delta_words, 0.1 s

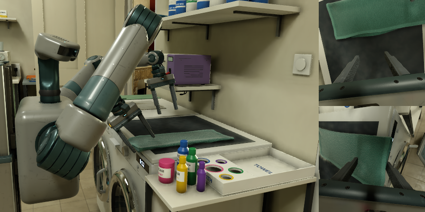R -59 379 1144, 52 83 22, -76 56 -33, 90. L 48 287 1381, 26 96 -11, -90 20 -39, 80. Base. Camera 452, 1 19 98, 100 -3 0

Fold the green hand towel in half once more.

R left 6 up 15 near 1 tipaway 0 close 20 L left 1 up 1 tipaway 0 B500500500
